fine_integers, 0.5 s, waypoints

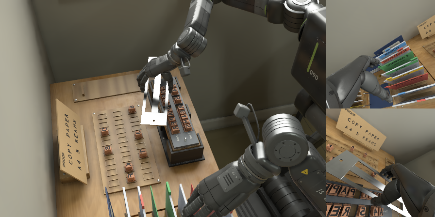R 467 -306 129, 0 -2 -100, 91 -42 1, 76, tips 15 2 125, 21 93 126, 4 93 125, -12 93 122, -27 91 109. L 551 229 324, -1 0 -100, -100 0 1, 96, tips 15 12 123, 21 -106 124, 4 -106 125, -13 -107 122, -28 -104 102. Base. Camera 777 508 1015, -25 -61 -75, -93 37 1
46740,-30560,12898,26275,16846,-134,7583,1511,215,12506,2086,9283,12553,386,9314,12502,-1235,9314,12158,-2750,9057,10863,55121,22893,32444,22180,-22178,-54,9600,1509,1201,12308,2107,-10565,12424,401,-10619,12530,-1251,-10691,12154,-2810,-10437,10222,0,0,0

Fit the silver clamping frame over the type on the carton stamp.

43252,-24261,12623,23653,20337,-121,6082,1502,4020,12111,2034,7245,12554,416,8133,12413,-1186,8701,12168,-2749,9062,10861,55119,22886,32451,22181,-22178,-43,9600,1510,1201,12308,2107,-10565,12424,401,-10619,12530,-1251,-10691,12154,-2810,-10437,10222,1,1,1
